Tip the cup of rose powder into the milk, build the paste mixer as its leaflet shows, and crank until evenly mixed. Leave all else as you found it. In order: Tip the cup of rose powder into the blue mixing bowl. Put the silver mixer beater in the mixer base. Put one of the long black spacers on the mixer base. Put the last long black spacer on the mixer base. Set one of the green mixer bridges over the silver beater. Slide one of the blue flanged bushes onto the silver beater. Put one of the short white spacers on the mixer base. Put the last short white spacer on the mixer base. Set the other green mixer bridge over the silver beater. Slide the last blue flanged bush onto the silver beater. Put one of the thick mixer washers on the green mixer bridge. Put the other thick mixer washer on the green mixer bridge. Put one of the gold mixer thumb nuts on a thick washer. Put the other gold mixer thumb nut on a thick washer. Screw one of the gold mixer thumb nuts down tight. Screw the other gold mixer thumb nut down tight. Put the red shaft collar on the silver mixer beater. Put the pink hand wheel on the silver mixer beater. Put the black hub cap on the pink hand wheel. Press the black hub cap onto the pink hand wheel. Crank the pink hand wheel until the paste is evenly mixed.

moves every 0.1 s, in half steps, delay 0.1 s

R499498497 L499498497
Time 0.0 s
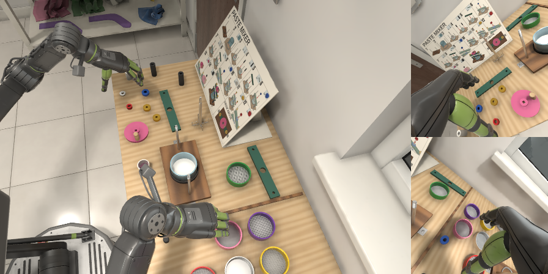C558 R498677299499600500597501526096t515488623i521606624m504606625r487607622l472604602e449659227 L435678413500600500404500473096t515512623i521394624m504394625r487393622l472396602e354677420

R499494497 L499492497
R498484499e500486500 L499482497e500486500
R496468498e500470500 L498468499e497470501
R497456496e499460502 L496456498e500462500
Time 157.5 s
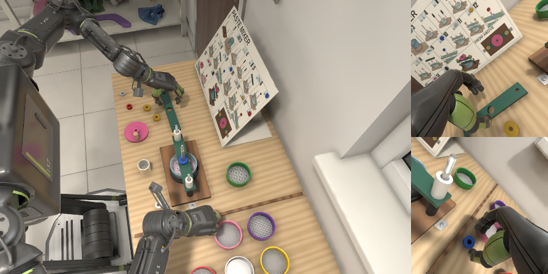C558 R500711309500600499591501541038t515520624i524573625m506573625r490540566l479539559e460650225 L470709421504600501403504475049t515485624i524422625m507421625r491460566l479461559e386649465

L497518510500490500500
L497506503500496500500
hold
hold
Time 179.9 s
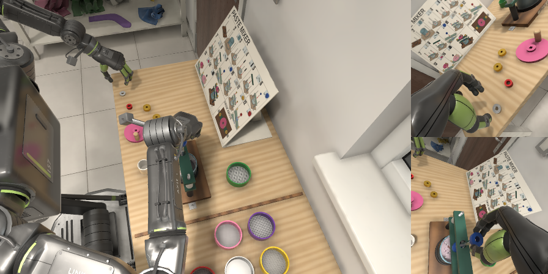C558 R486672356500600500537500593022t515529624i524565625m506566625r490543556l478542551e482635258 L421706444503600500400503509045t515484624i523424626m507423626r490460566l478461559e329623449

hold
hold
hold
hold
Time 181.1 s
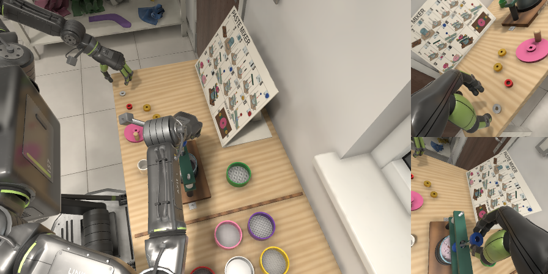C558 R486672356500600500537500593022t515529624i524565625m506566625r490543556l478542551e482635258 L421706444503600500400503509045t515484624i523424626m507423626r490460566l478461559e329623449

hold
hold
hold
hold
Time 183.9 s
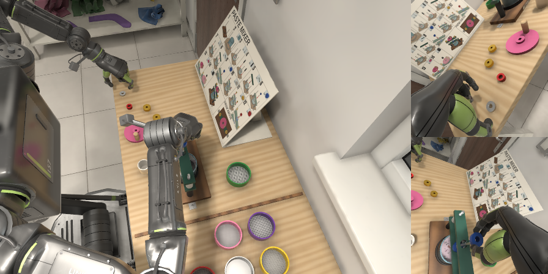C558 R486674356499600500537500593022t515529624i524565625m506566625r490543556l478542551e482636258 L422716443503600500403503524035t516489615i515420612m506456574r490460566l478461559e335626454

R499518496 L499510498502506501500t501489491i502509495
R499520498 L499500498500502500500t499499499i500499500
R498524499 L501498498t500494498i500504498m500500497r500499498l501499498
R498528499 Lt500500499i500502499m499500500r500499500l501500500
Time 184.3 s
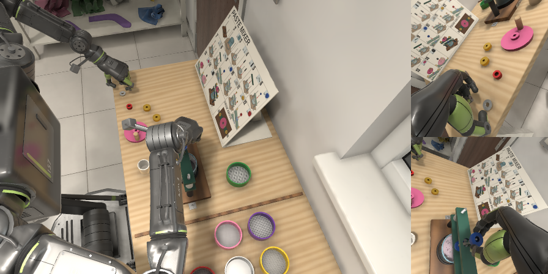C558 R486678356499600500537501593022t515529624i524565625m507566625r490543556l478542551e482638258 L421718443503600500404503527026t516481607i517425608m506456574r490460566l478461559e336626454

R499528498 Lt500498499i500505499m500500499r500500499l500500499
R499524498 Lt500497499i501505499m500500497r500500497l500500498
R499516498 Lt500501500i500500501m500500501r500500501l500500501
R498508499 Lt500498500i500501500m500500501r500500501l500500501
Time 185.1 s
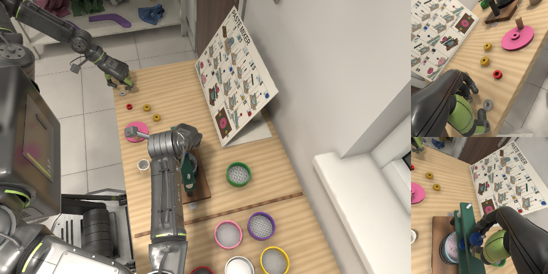C558 R486686356499600500537501593022t515529624i524565625m507566625r490543556l478542551e482643258 L422718443503600500404503527020t516477606i517429608m506456574r490460566l479461559e337626455

R498502499
R497502495
R497502495
R499504498t502511497
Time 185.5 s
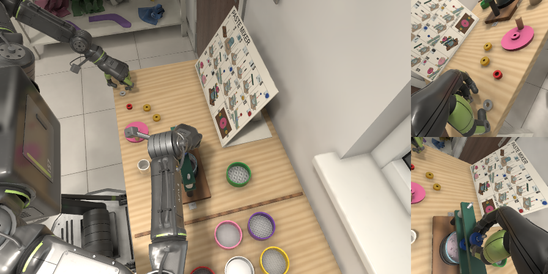C558 R485687356499600500537501593022t515529624i524565625m507566625r490543556l478542551e482644258 L422718443503600500404503527020t516477606i517429608m506456574r490460566l479461559e337626455

hold
R501502498
hold
hold
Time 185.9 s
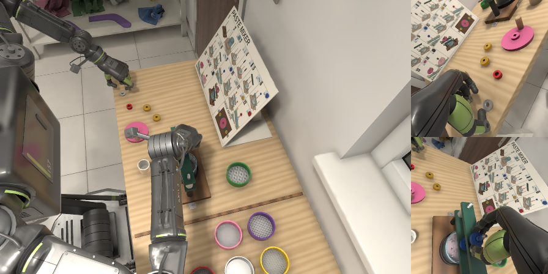C558 R486687356499600500537500593022t515529624i524565625m507566625r490543556l478542551e482644258 L422718443503600500404503527020t516477606i517429608m506456574r490460566l479461559e337626455

hold
hold
hold
Rt501510497m499495498
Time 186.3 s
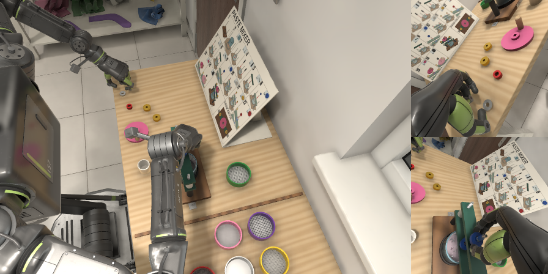C558 R486687356499600500537500593022t515529624i524565625m507566625r490543556l478542551e482644258 L422718443503600500404503527020t516477606i517429608m506456574r490460566l479461559e337626455

Rt501504499i500499500m500498499
Rt500499500i500501500m500501500
Rt500497500i500503500m500503500
Rt500496500i500505500m500505500
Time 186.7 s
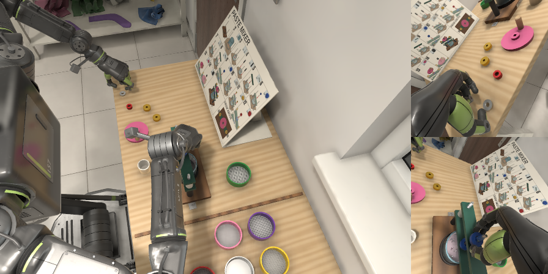C558 R486687356499600500537501593025t515527624i524567625m507568625r490543556l478542551e482644258 L422718443503600500404503527020t516477606i517429608m506456574r490460566l479461559e337626455

Rt500494500i500506500m500506500r500498504l500499503
Rt500496500i500504500m500503500
Rr500498507l501498506
Rr500500504l500499503
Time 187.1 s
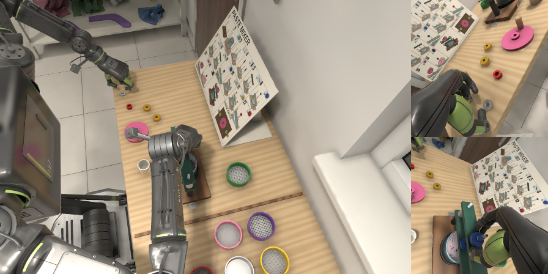C558 R486687356499600500537501593036t515522624i524572625m507573625r490541560l478540555e482644258 L422718443503600500404503527020t516477606i517429608m506456574r490460566l479461559e337626455

R499496498502500499500m499500500r500500504l500500503
R499492498l500500502
R501486498502500499500r500500502
R501480496503500497500
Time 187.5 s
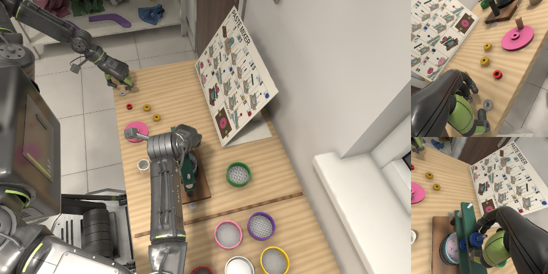C558 R486686356500600501537499593036t515522624i524572625m506573625r490541564l478540558e481644257 L422718443503600500404503527020t516477606i517429608m506456574r490460566l479461559e337626455

R499482496503500497500r500499501l501500501
R499488496502500499500r500499501
Rl500499501
Rl500499501
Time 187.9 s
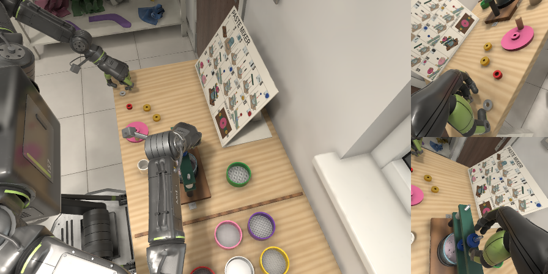C558 R486683356501600503537497593036t515522624i524572625m506573625r490540566l479540559e481643256 L422718443503600500404503527020t516477606i517429608m506456574r490460566l479461559e337626455

Rt500503500i500496500m500497500
Rt500511500i500488500m500488500
Rt500511500i500488500
Rt500509500i500494500m500493500
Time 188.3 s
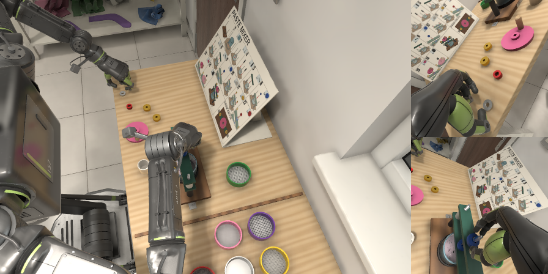C558 R486683356501600503537497593018t515530624i524562626m506563625r490540566l479539560e481643256 L422718443503600500404503527020t516477606i517429608m506456574r490460566l479461559e337626455

Rt500503500i500496500m500496500
Rt500502500
Rt500502499i499497499m500498499l500500499
Rt500501500i500499500m500499500l501500500
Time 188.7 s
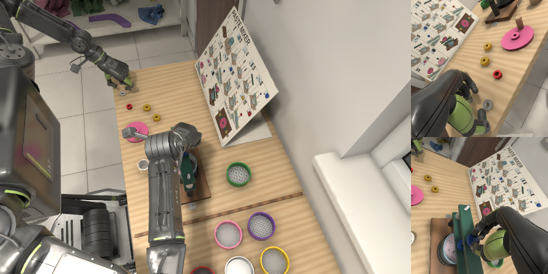C558 R486683356501600503537497593009t515534624i524558625m506559625r490540566l479539559e481643256 L422718443503600500404503527020t516477606i517429608m506456574r490460566l479461559e337626455

Rt500502500i500499500m500499500
R501500498t500505499i500497499m500497499r500500498l500500499
R501506498t500500501i500501500m501500500r500500501l500500501
R499512498m500501500r500500501l500500501e500498500
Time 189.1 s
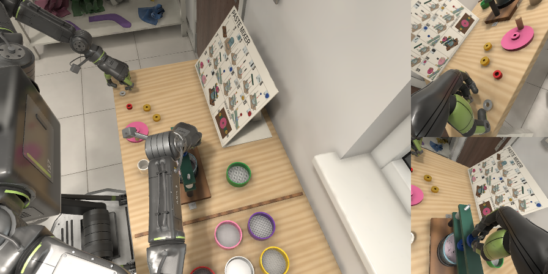C558 R486684356501600503537497593005t515537624i524557625m506557625r490540565l479539559e481643256 L422718443503600500404503527020t516477606i517429608m506456574r490460566l479461559e337626455

R499516498l500500501
R499520498t500498500m500501501
R499526498t500498500m500501501
R499528496
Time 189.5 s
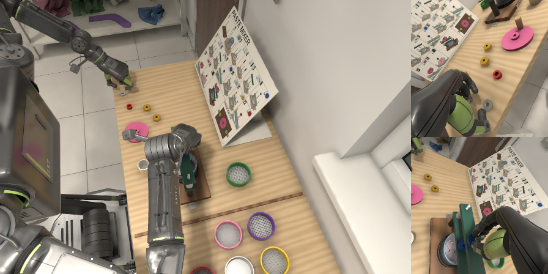C558 R486685356502600503537496593006t515536624i523557625m506558625r490540566l479539560e481643256 L421718443504600500404503527020t516477606i517429608m506456574r490460566l479461559e337626455

R501530496t500498500i501503501
R501532496t501497501m500501501
Ri501503501m500501501
Rt501496501i500503501
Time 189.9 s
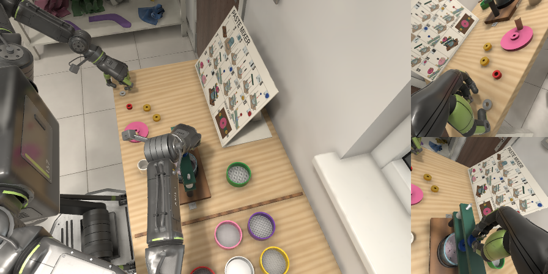C558 R486686356502600504537496593007t514536623i524557625m506558625r490540566l479539560e481643256 L421718443504600500404503527020t516477606i517429608m506456574r490460566l479461559e337626455

Rt501501500i500499500m500498499r500500499l500500499
Rt501506498i499497499m500496498r500500497l501500497
Rt502509498i499496499m500495498
Rr500500497l501501497
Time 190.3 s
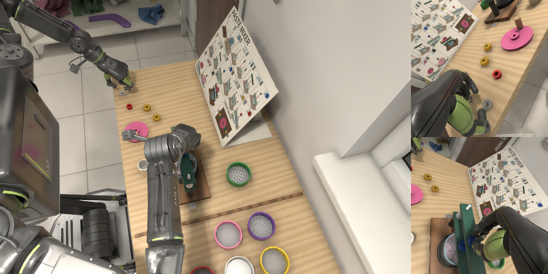C558 R485686357502600504536496593005t514536623i523557625m506556624r490540564l479539558e481643256 L421718443504600500404503527020t516477606i517429608m506456574r490460566l479461559e337626455

Rr500500497l501500497
Rr500500497l500500498
Rt502508498r500500497l500500498
Rt502507498i500497499m500498499r500500497l500500498
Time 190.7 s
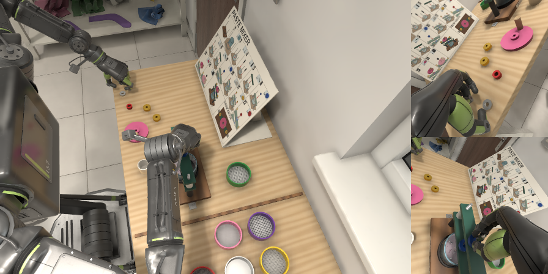C558 R485686356502600504537496593005t514537623i523557625m506556624r490540560l479539555e481643256 L421718443504600500404503527020t516477606i517429608m506456574r490460566l479461559e337626455

Rt502505499m500499500l500501498
Rt502504499i500498499r500501498
Ri500499500l500501499
Rr499502500l500501500
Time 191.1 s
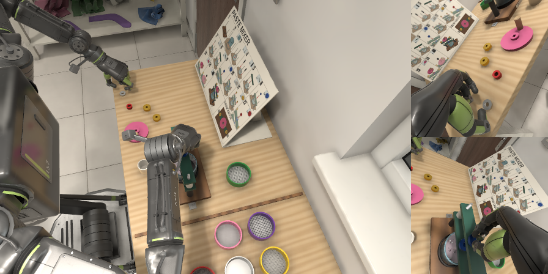C558 R485686356502600503537496593004t514537623i523555624m506556624r490540558l479540553e481643256 L421718443504600500404503527020t516477606i517429608m506456574r490460566l479461559e337626455

Rt502506499i500499500m500498499r499502500
Rr500502499l500501499
hold
Rt501505499
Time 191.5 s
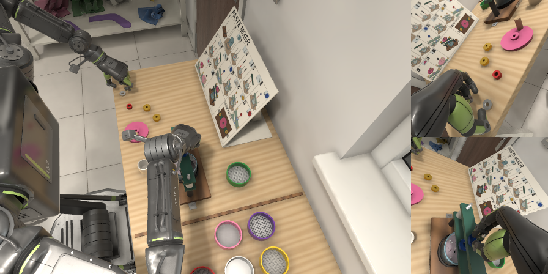C558 R485686356502600503537496593003t514537623i523555624m506556624r490543557l478542552e481643256 L421718443504600500404503527020t516477606i517429608m506456574r490460566l479461559e337626455

Rt501503500m500499500
Rt501502500i499500500r500500501l501500501
Ri500501500r500499501l501499502
Rt501501500m500499500r500499502
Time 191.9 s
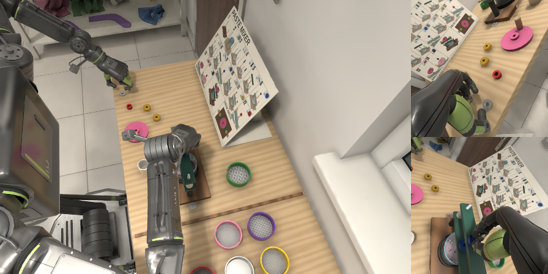C558 R485686356502600503537496593003t514537623i523555624m506556625r490542558l479541552e481643256 L421718443504600500404503527020t516477606i517429608m506456574r490460566l479461559e337626455

Rt501500500m500501500r500499502l500499502
Rt501501500m500499500r500499502l500499502
Rt501504499i500499500
Rt502508499i499497500m500497499r499501499l500501499
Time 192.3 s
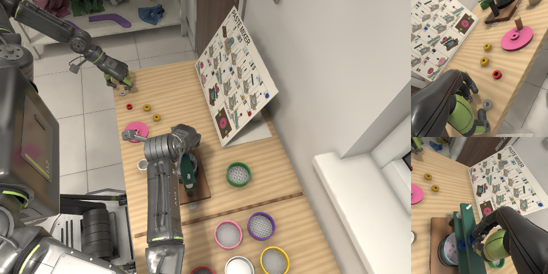C558 R485686356502600503537496593004t514537623i523556624m506556624r490541560l479540555e481643256 L421718443504600500404503527020t516477606i517429608m506456574r490460566l479461559e337626455

Rt502509498m500496498r499501498
Rt502508498r500501497l500501498
Rt502506498i500499499m500498499l500501498
Rt502504500
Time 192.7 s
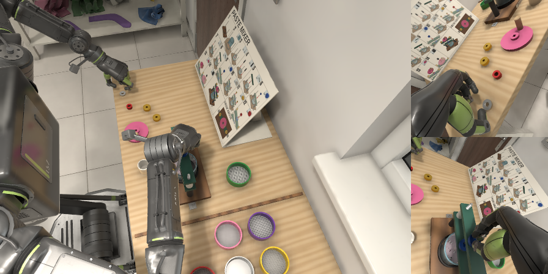C558 R485686356502600503536496593003t514537623i523555624m506556624r490542558l478541552e481643256 L421718443504600500404503527020t516477606i517429608m506456574r490460566l479461559e337626455

Rt501503500i501500500m500499500l501500500
Rt501502500i500501501m500499500r500500502l501499502
Rt501500500m500499500r500499503
Rr500499503l500499503
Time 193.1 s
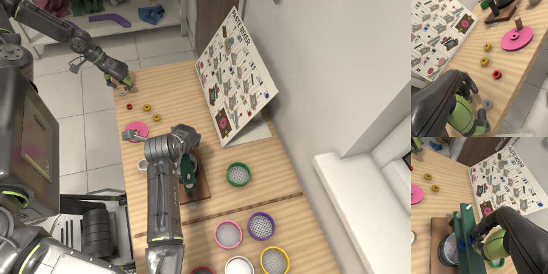C558 R485686356502600503537496593003t514538623i523555625m506556625r490542558l479541553e481643256 L421718443504600500404503527020t516477606i517429608m506456574r490460566l479461559e337626455

Rt501500500r500499503
Rt501500501m500500501l500499502
Ri501502501r500500502l501499502
Rt501500501m500501500
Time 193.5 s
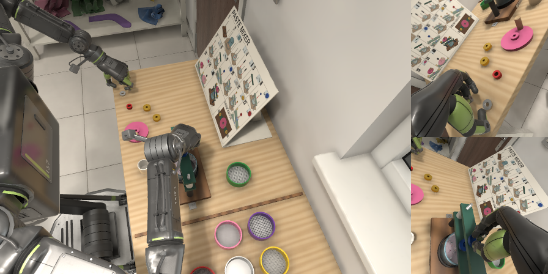C558 R485686356502600503536496593003t514537623i523554625m506556625r490541562l478540556e481643256 L421718443504600500404503527020t516477606i517429608m506456574r490460566l479461559e337626455

Rr500500501
Rr500500501l500500501
hold
hold
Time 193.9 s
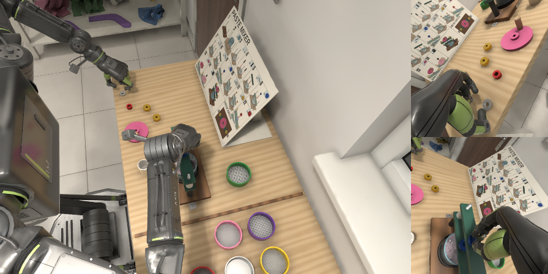C558 R485686356502600503536496593004t514537624i523555625m506557625r490541564l479539558e481643256 L421718443504600500404503527020t516477606i517429608m506456574r490460566l479461559e337626455

hold
Ri500502500
Rr500500501
hold
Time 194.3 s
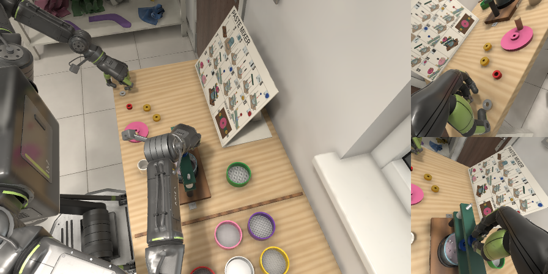C558 R485686356502600503537496593004t514537623i523556625m506557625r490541564l479539558e481643256 L421718443504600500404503527020t516477606i517429608m506456574r490460566l479461559e337626455

hold
Rt501499501
R503524497 L504504499
R503514497 L504510501
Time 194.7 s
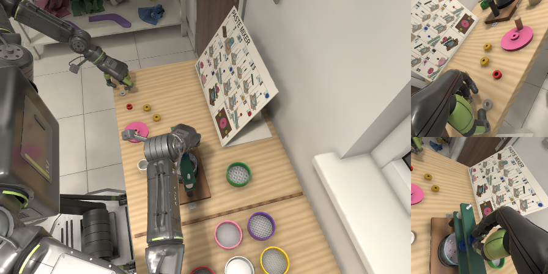C558 R485686356502600503536496593004t514538623i523556625m506558625r490541564l479539558e481643256 L421718443504600500404503527020t516477606i517429608m506456574r490460566l479461559e337626455

R503494497 L504520501
R501466496 L502530499499500502500
R496440491i500501500m500501500 L501532498
R489428480502498501500t500498500i500502500r500499501l500500502 L500526500
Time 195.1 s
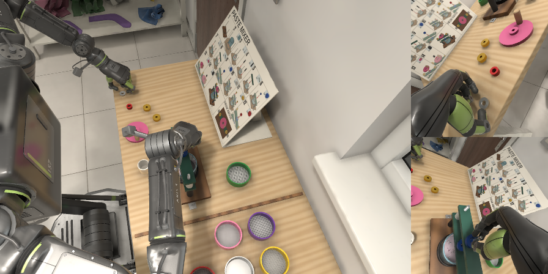C558 R486679356501600503537497593006t515536624i524557625m506557625r490541564l479539558e481640256 L422724444502600500404502527020t516477606i517429608m506456574r490460566l479461559e341628457

R475436462502494501500i500502501 L499518498
R463452445500492500500r500500501 L499512498
R456472430500490500500 L499508498t501488500i501512500
R452490423500488500500 L499508498t501489501
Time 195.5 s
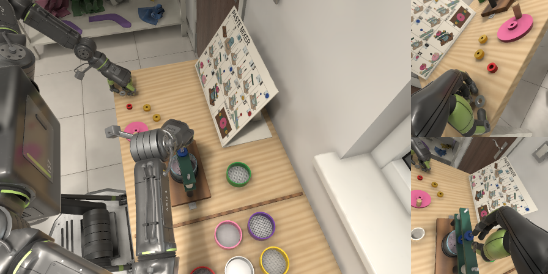C558 R478668345501600503531496595009t514535624i524559626m506558625r491540566l479539560e477635245 L422727444503600500404503527017t516476606i517431607m506456574r490460566l479461559e342629458

R457510427499488502500 L499508498i501511501
R469530436498488501500e455510434 Lt501500501i500499500
R483554454498488501500e461518450 Lt501503499i500501498m500500498r500500499l500500499
R493576473499488502500e470534465 Lt501502499i500502498m500500497r500500497l501500497
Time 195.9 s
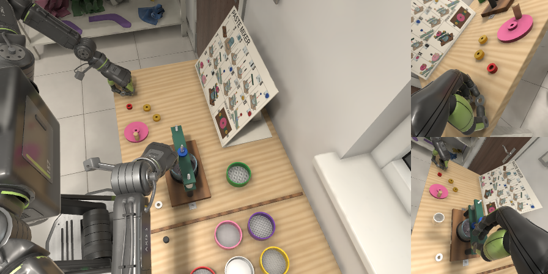C558 R471675331501600503523497597009t514535624i524559626m506558625r491540566l479539560e468638231 L422727444503600500404503527010t516471605i518436607m506456574r490460565l479461559e343629458

R493592486500488500500e478542480 Lt502500500i501505499m500500497
R488596491500488500500e484542490 Lm500500497r500500497l501500497
R486590492500490500500e487538494 Li500503500m500500497r500500497
R487580494500490500500e489534495 Lm500500497l500500498
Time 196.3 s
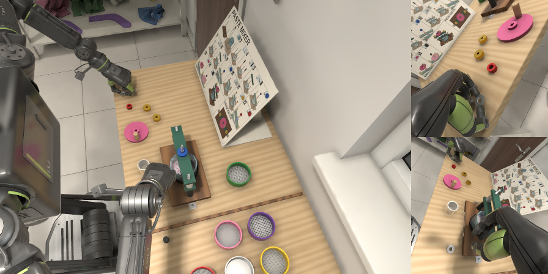C558 R469693328500600503515497599009t514535624i524559626m506558625r491540566l479539560e464645228 L422727444503600500404503527010t517471605i518437607m506456570r491460562l479461556e343629458

R488564497500492500500e494524500 L496504499t501499500m500500497r500500497l500500498
R494544498500496500500 L496496499
R499522498500498500500 L496490499m500500497r499499498l500499498
R499506498 L501484498t500498500i501505499m500499498
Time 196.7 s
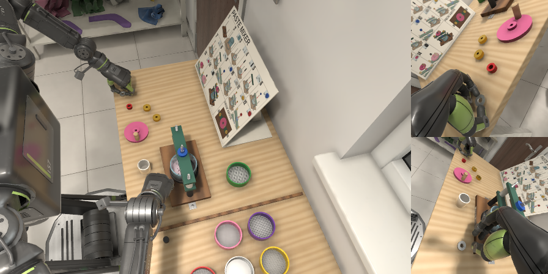C558 R467706328500600502510498600009t514535624i524559626m506558625r491540566l479539560e462651227 L422726444503600500404503527010t518471606i518438607m506456566r490460559l479460553e342629458

L501480498m500499498l500499499
L501478498t500497499r500498499l500499499
L501478498
L501480498
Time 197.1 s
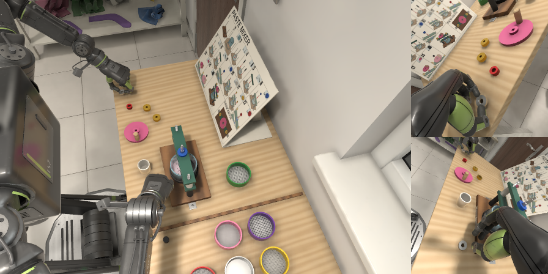C558 R467706328500600502510498600009t514535624i524559626m506558625r491540566l479539560e462651227 L422722443503600500404503527009t518471607i518438608m506455564r490458557l478459552e339627456

L500484500
hold
hold
hold
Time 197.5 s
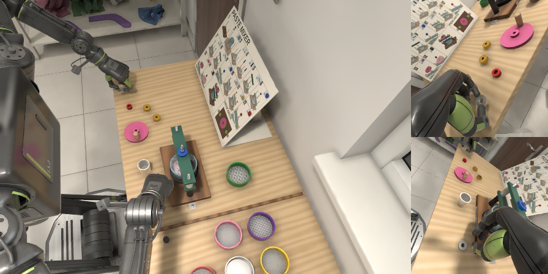C558 R467706328500600502510498599009t514535624i524559626m506558625r491540566l479539560e462651227 L422720444503600500404503527009t518471607i518438608m506455564r490458557l478459552e338627456

hold
hold
R502500501 L502500499
hold
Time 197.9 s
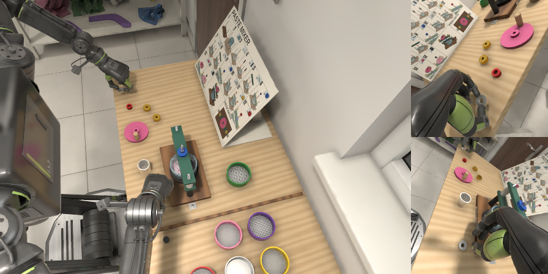C558 R467706328500600502510498599009t514535624i524559626m506558625r491540566l479539560e463651228 L422720444503600500404503527009t518471607i518438608m506455564r490458557l478459552e339627456

hold
L500498500t499498498
hold
hold
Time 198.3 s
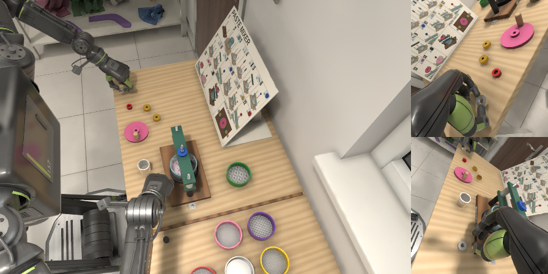C558 R467706328500600502510498599009t514535624i524559626m506558625r491540566l479539560e463651228 L422720444503600500404503527009t517471607i518438608m506455564r490458557l478459552e339627456

hold
hold
hold
Rt500494502i500508502m500496497
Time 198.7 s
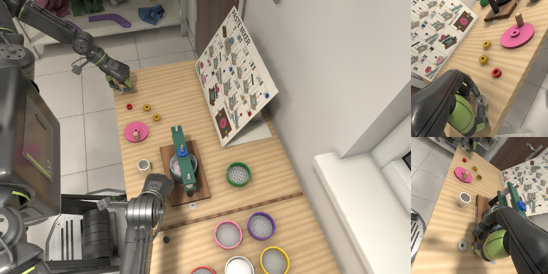C558 R467706328500600502510498599009t514535624i524559626m506558625r491540566l479539560e463651228 L422720444503600500404503527009t517471607i518438608m506455564r490458557l478459552e339627456

Rt500482503i499520503m499486484
Rt500468501i497532501m499484465
Rt501466498i493535497m499491459
Rt501474497i495522497
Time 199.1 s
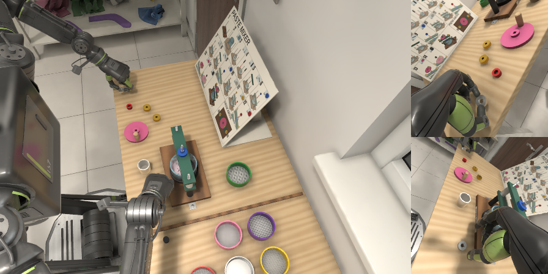C558 R467706328500600502510498599047t515505626i520592628m505541589r491540566l479539560e463651228 L422720444503600500404503527009t517471607i518438608m506455564r490458557l478459552e339627456

Ri495513496m501502486
Rt500492498m501501494
hold
Rt499500500i499499500
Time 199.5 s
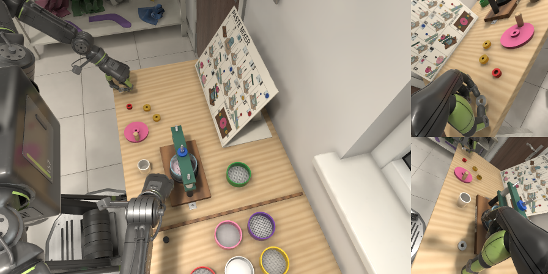C558 R467706328500600502510498599069t515490624i516605624m506543575r491540566l479539560e463651228 L422720444503600500404503527009t517471607i518438608m506455564r490458557l478459552e339627456

R501508498t500511501i500484500 L503492495500502500500
R501520498i500483498 L509480488500504500500
R501534498t500511499i500486492 L521462475500506500500e494502498
R501548498t500508495i501487484 L535444462500508500500e500510500
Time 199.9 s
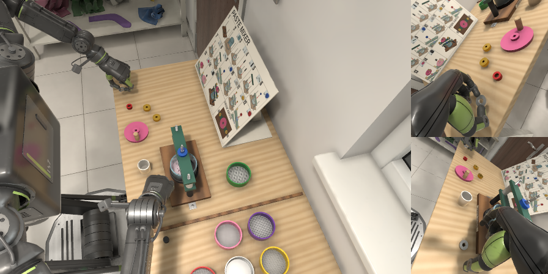C558 R467709328500600502510498599051t515500625i515588623m506543574r491540566l479539560e462652228 L423717442503600500404503529009t517471607i518438608m506455564r490458557l478459552e338627456

R499546498t500510489i501489486 L545430456500510500500
R500534500t501512484i501490492 L550424451500512500500
R500518500t501511487i500498498 L556420453500512500500
Rt500509494i500499500 L559422456500512500500
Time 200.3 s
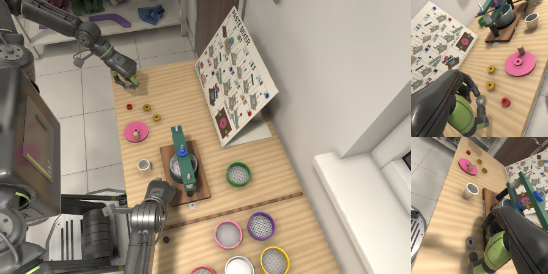C558 R467718328500600502510498600028t516516609i517574608m506543574r491540566l479539560e462657229 L435700431503600500407503537009t517471607i518438608m506455564r490458557l478459552e342630458

R501500498t499500501i500496499m500500499r500500499l500500499 L560426452500512500500
Rt500504499i500497500m500501500r499500500l501500500 L561432444500512500500
Rt500502498i500498500m500500499 L561444435500512500500
Rt500504497i500498499m500500497r500500498l500500498 L559456427500512500500
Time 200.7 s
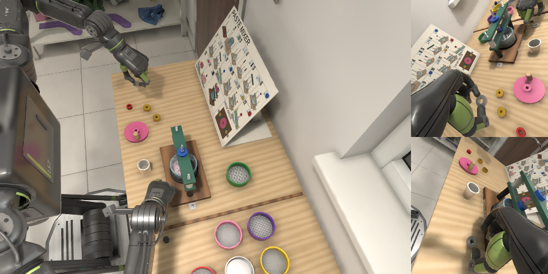C558 R467718328500600502510498600023t516520608i517571607m506544574r490540565l479539559e462657229 L447686421503600500410503544009t517471607i518438608m506455564r490458557l478459552e353633463

Rt501502499i500501500m500500501r500500501l500499500 L557470418498512499500
Ri500498500m500500501r500500501l500499500 L556486414499512498500e618512509
Ri500501501m500500502l500500501 L561494413501512498500e625510498
L564496416501512498500
